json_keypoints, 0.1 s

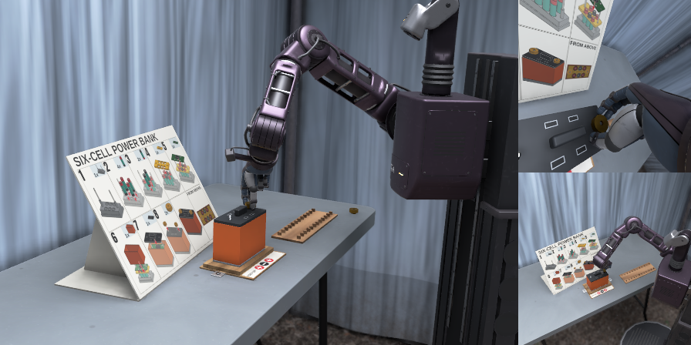R 451 -17 124, -1 0 -100, 12 -99 0, 28, tips 13 19 104, 21 59 106, 5 60 106, -8 35 48, -18 35 43. Base. Camera 561 1273 505, -10 -97 -23, -100 9 3
{"arm": {"points": [451.3, -16.9, 243.9, 447.8, 7.0, 123.9, 453.6, -41.0, 123.9], "thumb": [12.7, 18.8, 104.5], "index": [20.9, 59.1, 105.6], "middle": [5.4, 60.3, 105.7], "ring": [-8.2, 34.7, 48.1], "little": [-18.5, 35.0, 42.6]}, "base": [0.0, 0.0, 0.000]}

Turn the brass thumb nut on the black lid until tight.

{"arm": {"points": [451.1, -18.0, 243.6, 438.0, 2.9, 123.6, 462.9, -39.6, 123.6], "thumb": [12.8, 18.8, 104.5], "index": [20.3, 60.8, 105.6], "middle": [5.4, 60.8, 105.7], "ring": [-8.2, 33.2, 52.2], "little": [-18.0, 33.4, 46.3]}, "base": [0.0, -0.1, 0.000]}
